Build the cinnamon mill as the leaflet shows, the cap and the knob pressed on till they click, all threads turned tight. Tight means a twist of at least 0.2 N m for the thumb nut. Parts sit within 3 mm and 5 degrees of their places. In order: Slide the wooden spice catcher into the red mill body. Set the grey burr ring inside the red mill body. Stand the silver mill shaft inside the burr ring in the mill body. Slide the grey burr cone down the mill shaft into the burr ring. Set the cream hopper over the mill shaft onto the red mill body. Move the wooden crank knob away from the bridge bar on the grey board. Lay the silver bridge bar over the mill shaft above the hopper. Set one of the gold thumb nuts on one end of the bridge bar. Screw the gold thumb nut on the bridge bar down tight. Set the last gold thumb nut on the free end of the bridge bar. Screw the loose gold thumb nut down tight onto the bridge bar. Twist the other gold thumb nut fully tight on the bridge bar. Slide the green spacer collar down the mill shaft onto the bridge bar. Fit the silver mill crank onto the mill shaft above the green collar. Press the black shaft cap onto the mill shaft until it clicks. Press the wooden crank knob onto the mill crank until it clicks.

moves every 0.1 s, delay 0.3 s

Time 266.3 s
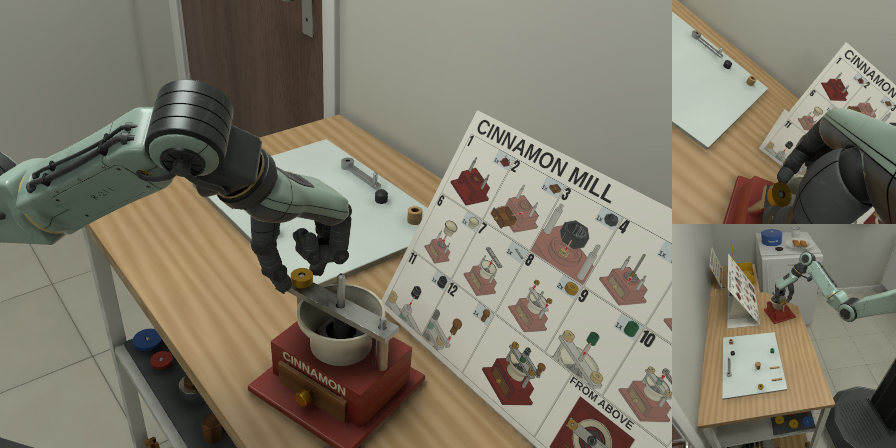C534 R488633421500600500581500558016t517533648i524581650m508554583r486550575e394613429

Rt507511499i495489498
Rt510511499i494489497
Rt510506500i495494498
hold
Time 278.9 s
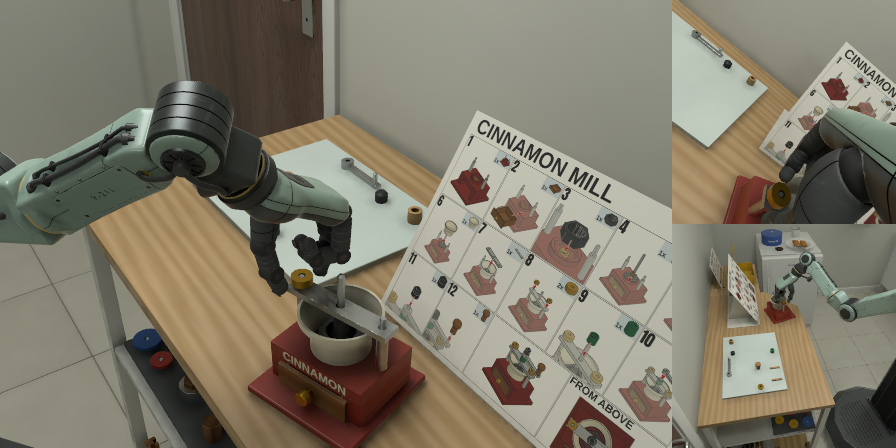C534 R488633421500600500581500558022t519527649i520585650m508552590r486548580e394613429

R498468506
R497468516
R494484532500499500500
R491501545500498501500
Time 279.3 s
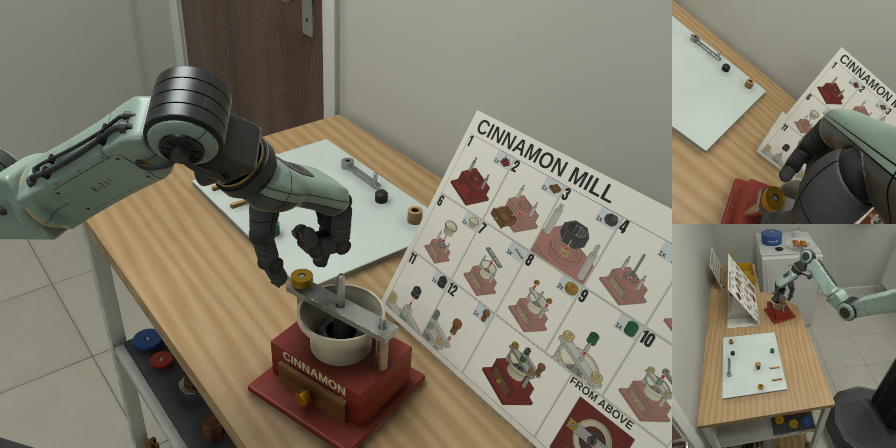C534 R487628421500600500581500558023t519527649i520585650m508552590r486548580e395611429

R490508549
R490509549500498500500
R490510548
R490510547
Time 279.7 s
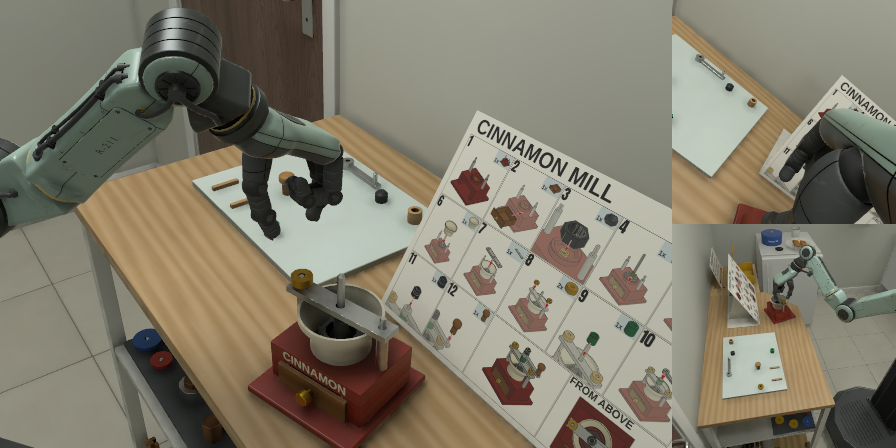C534 R485620431501600500581500559023t519527649i520585650m508552590r486548580e396612434

R491509548501498501500
R491509548
R490509548500498500500
R490509548
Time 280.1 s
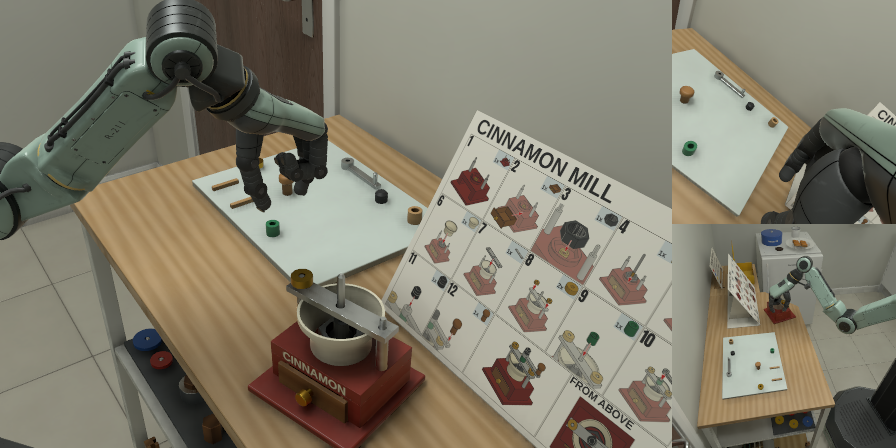C534 R480625456501600499580500561023t519527649i520585650m508552590r486548580e392620446

R490509548501498500500
R490509548501498500500
R491509548500498500500
R491509548
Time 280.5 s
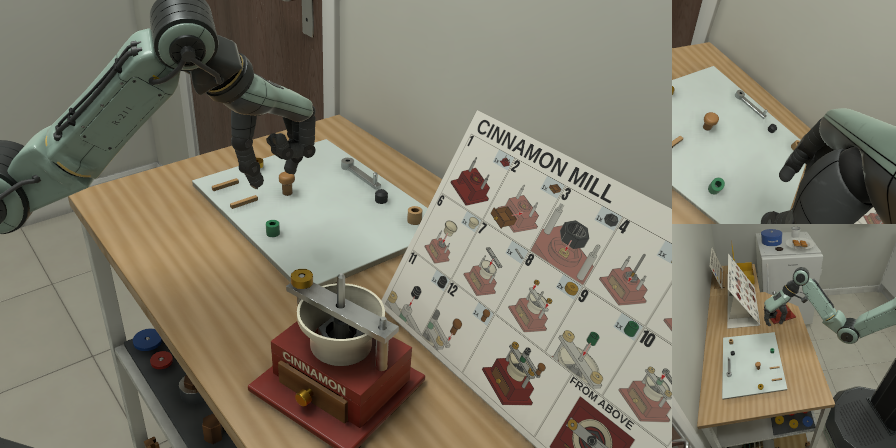C534 R476628475500600499578500563023t519527649i520585650m508552590r486548580e387624456

R490509547501499500500
R490509548501498500500
R490509548
R490509547500499500500
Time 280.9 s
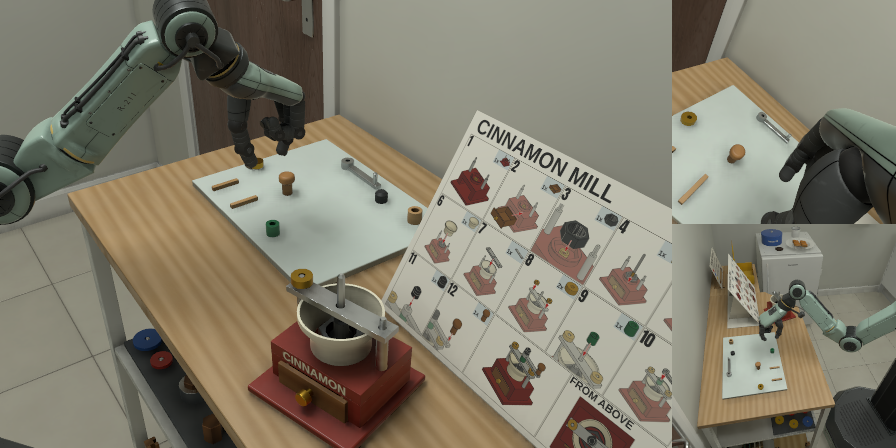C534 R471633499500600499576501565023t519527649i520585650m508552590r486548580e383627466

R490509548500498499500
R491509547501498499500
R491508544501499500500
R492507538501499500500
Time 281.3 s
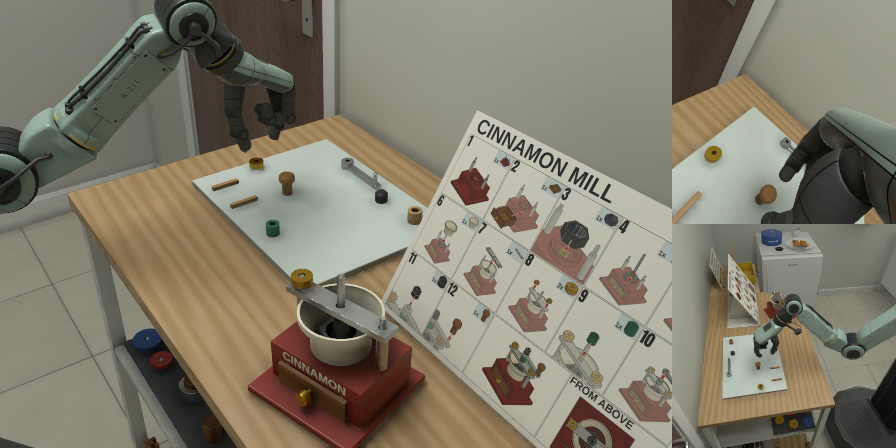C534 R466637520500600499575501566023t519527649i520585650m508552590r486548580e379628475

R494505528
R497502517500499500500
R499500507
R500500501
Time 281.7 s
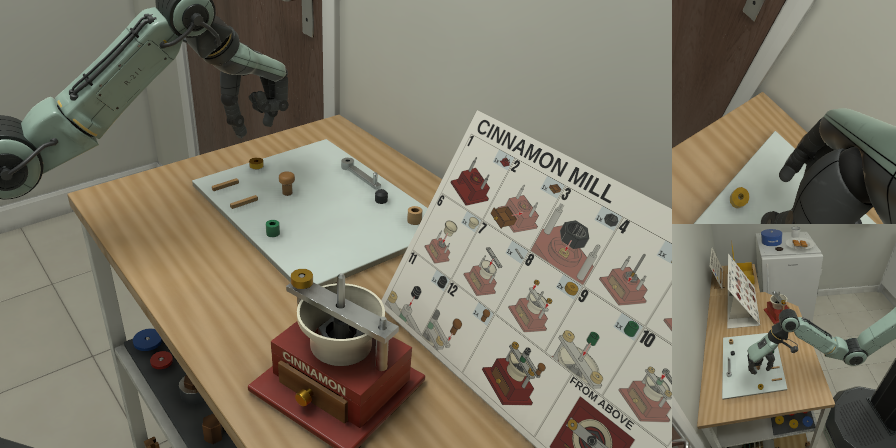C534 R462641540500600500573500568023t519527649i520585650m508552590r486548580e377627483

hold
hold
R500506499
R500514499
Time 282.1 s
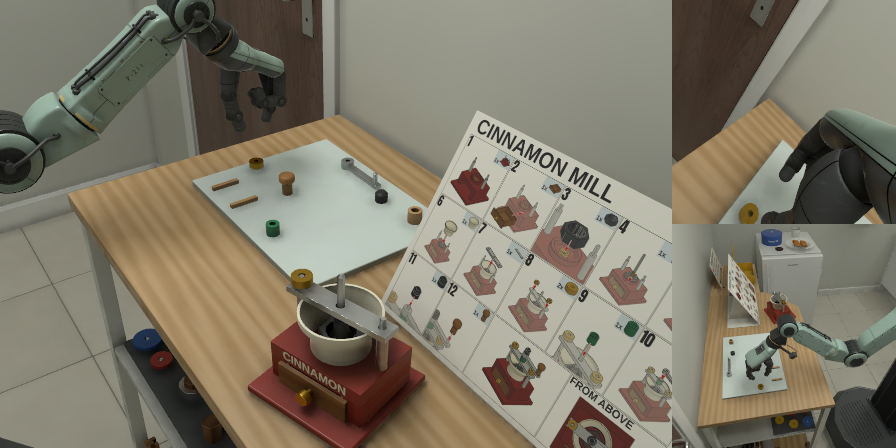C534 R461641545500600500573501569023t519527649i520585650m508552590r486548580e377627486

R500523499
R500529499
R499531500
R500529500
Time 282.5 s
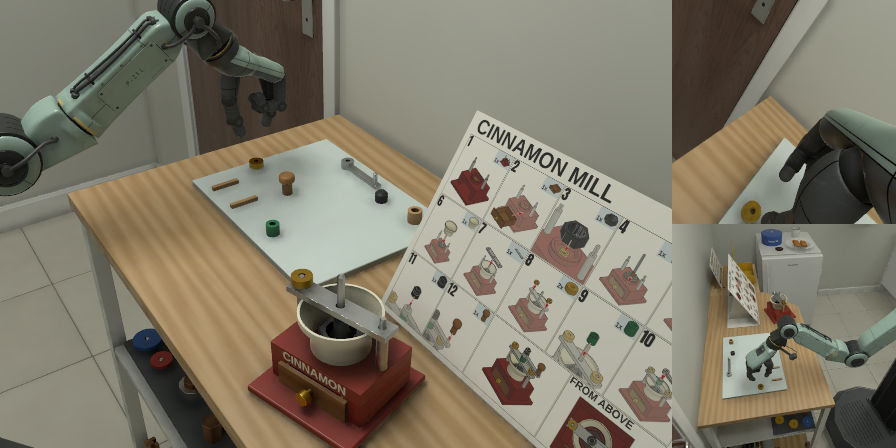C534 R461644544500600500573500569023t519527649i520585650m508552590r486548580e376628485

R500522500
R500514500
R499507500
hold
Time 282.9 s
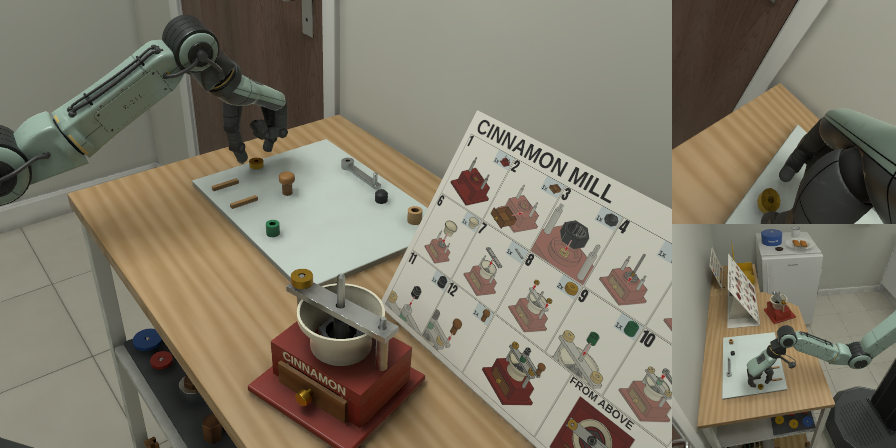C534 R461658544499600500573501569023t519527649i520585650m508552590r486548580e372631483

R500500500
hold
Rt500503500i499500500
Rt500506500i500496500
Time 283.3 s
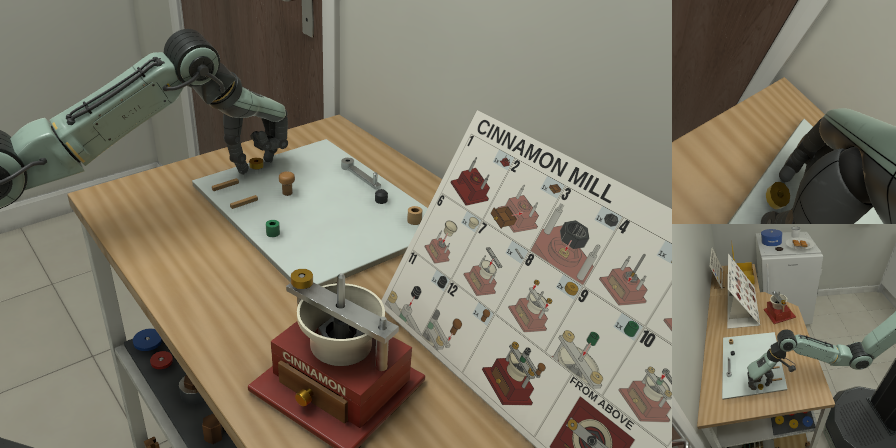C534 R461661544500600500573500569023t519527649i520585650m508552590r486548580e370632482

hold
Rt500505500i500496500
Rt500505500i500496500
Rt500504500i500496500
Rt500504500i500496500
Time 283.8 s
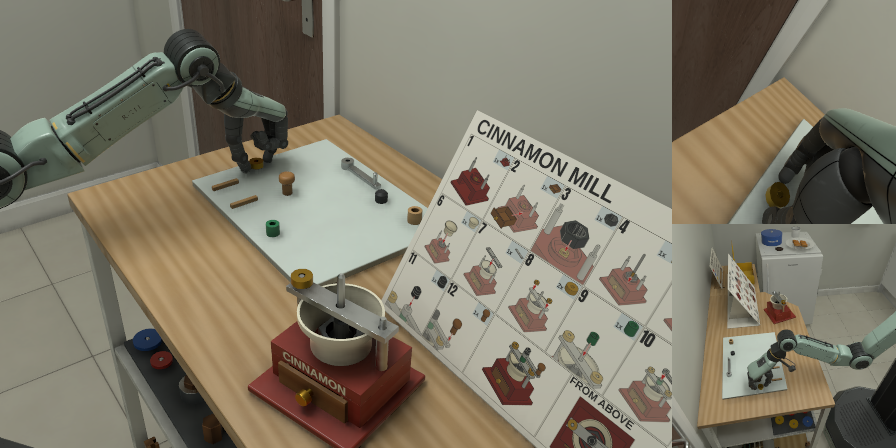C534 R461661544500600500573500569016t519532649i520582650m508552589r486548580e370632482

Rt500502500i501495500
Rt500504499i500496499m500500499r500500499
Rt501509497i501492497m500500497r500500497
R500499500t501513496i501489497m500500496r500500496
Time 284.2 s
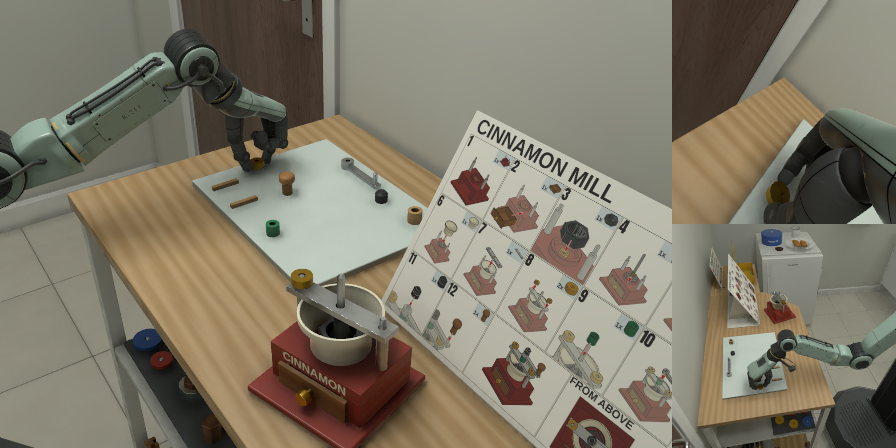C534 R461661544500600500573500569010t519536649i520579650m508552589r486548580e370632482

R500491500i502489497m500500496r500500496
R501482497m500500496r500500496
R505477484500502500500i502488497m500500496r500500497
R510474471500503500500m500500496r500501497
